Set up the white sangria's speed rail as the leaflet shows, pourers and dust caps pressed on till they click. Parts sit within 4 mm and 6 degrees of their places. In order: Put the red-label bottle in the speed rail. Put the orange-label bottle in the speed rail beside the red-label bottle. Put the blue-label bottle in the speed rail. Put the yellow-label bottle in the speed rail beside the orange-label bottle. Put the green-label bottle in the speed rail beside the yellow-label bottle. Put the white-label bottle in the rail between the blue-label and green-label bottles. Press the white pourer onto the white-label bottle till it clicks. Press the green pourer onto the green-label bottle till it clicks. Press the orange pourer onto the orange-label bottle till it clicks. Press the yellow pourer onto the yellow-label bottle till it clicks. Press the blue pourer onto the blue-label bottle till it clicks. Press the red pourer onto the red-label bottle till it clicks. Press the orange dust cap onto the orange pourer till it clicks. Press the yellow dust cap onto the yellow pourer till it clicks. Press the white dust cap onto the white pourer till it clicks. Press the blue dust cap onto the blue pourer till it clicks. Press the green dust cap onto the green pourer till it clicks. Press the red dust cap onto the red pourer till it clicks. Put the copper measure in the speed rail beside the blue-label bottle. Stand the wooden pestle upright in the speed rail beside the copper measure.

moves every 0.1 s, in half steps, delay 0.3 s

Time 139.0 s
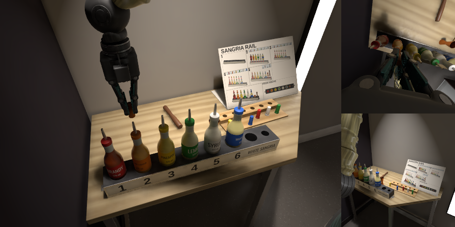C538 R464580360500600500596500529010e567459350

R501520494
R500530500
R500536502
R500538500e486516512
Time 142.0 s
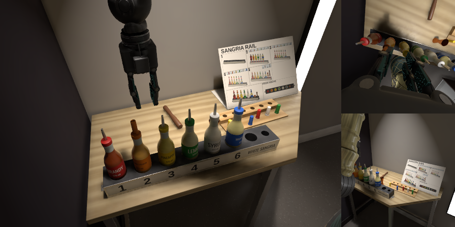C538 R475577364500600500596500529035e579454352

R577540553e547506529
R576540551e545508530
R576542549e543510530
R576546551e541512530
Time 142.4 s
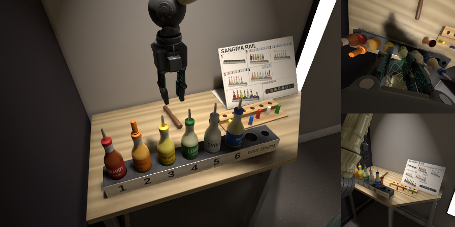C538 R495584378500600500596500529035e591455360

R574548551e539516531
R574548549e539518529
R574550548e535518529
R572552548e531520530
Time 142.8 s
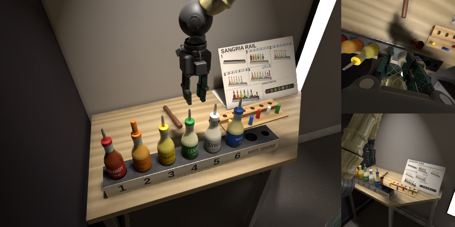C538 R512594389500600500596500529035e602457367

R570558546e527524530
R565562545e521526533
R563566543e515530534
R559568540
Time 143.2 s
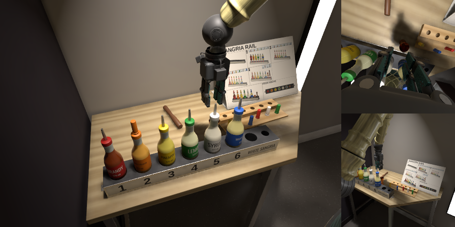C538 R529605400500600500596500529035e610462374

R554572536
R547568533
R534554523
R520536513e499520518
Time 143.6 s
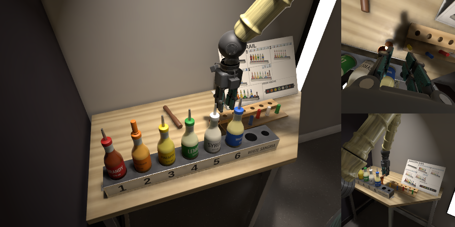C538 R543620410500600499596500529035e615469382

R511522506e500514512
R504512501e495506505
Re494500501
hold
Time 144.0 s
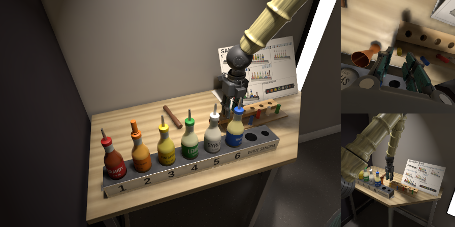C538 R551633416500600500596500529035e615475388

hold
R500500500
hold
hold
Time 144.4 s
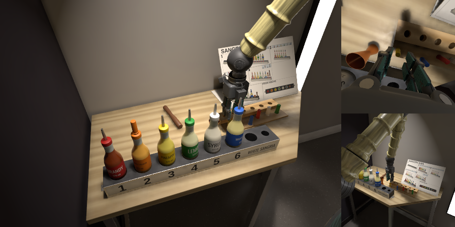C538 R552634416500600500596500529035e614476389

hold
R498524500
R498550502500500500490
R500556502
R500546500
R500526498
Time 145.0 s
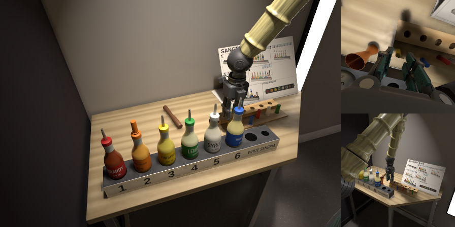C538 R552636416500600500596500529035e612477390

hold
hold
R502498498500500500476
hold
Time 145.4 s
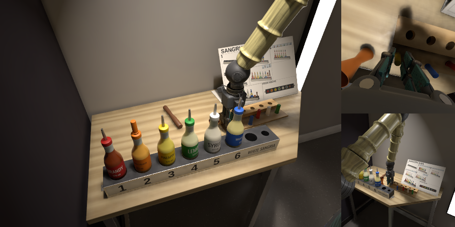C538 R552646416500600500596500529025e605483393

hold
hold
hold
hold
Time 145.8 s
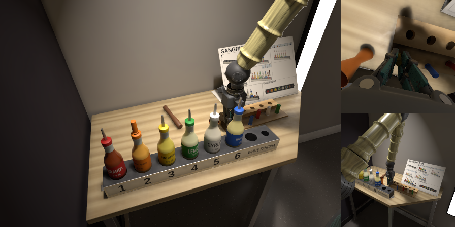C538 R552646416500600500596500529012e605482393

R498474500
R498444498e540470482
R491418491e550458472
R479406483e543452463
R466404477e530452459
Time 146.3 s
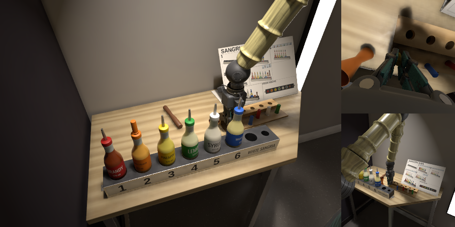C538 R551644416500600500596500529011e607481392

R459410468e518456459
R450416461
R443424458
R437430455
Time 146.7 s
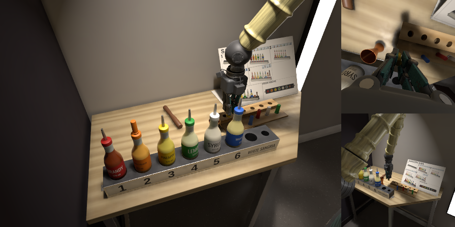C538 R549627414500600500596500529011e615471385

R434436451e481474468
R431442448e477478471
R429444446e471478468
R427448444e465480469
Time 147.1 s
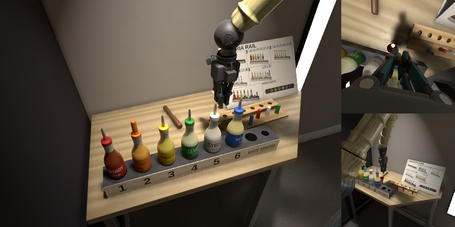C538 R535607404500600500596500529011e613462375

R425450445e463482469
R425454445e461484469
R425456445e459488470
R423456445e457490470
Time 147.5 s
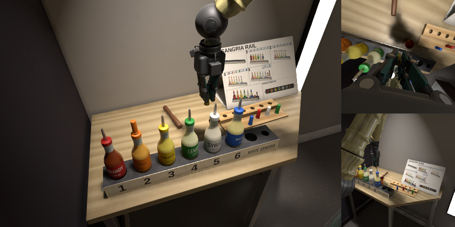C538 R519595392500600500596499529011e607457367

R423460443e455490470
R423464443e451492471
R429472448e453496473
R445486460e461502480
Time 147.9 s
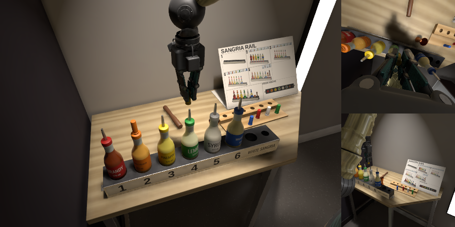C538 R503584380501600500596499529011e597453360

R464500473e470504490
R482508487e481504497
R493508495e492502501
Re498502502
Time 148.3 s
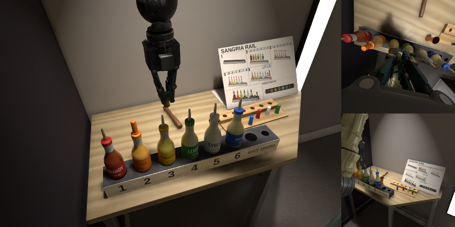C538 R487578368501600500596499529011e586452353

hold
R500500500
hold
hold
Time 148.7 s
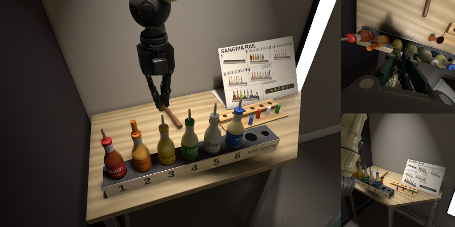C538 R485580366500600500596500529011e583453353

R501510492
R500522484
R498526488
R499524496
R502528500
R502536500
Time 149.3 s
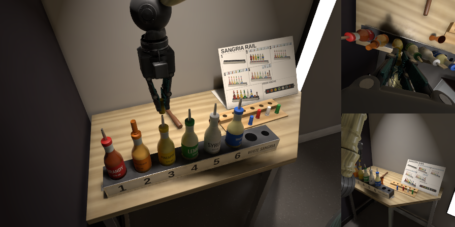C538 R485582365500600500596500529011e582453353

R500540498
R498536500e483514509
R500528500e487512510
R502522500500500502500
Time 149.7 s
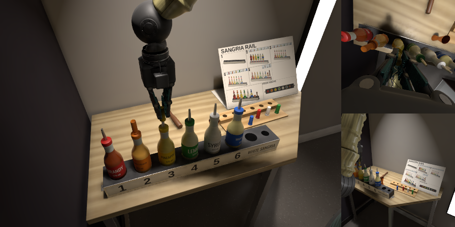C538 R485589364500600500596500529011e578455353

R500518500
hold
R500514502
R500510502
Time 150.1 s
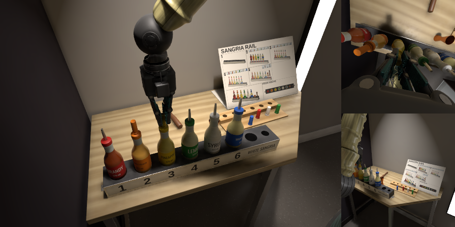C538 R485594364500600500596500529011e576457355

R500508500
R500506500
hold
hold
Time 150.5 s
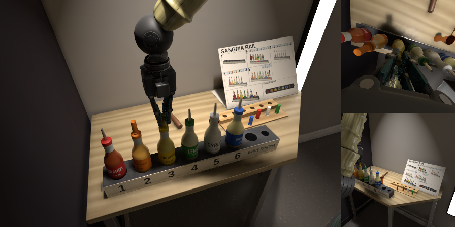C538 R485594364499600500596501529011e576457355

R500504500500500500521
R500502500
hold
R500496500500500500503
R498470500
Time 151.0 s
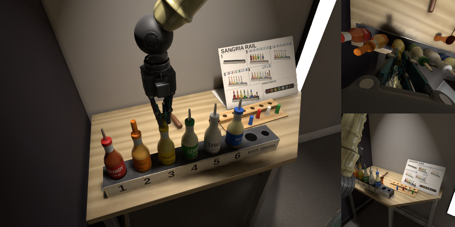C538 R485594364500600500596501529013e576457354

R502446502
R522430511e554476496
R542430524e573476503
R565458541e577484513
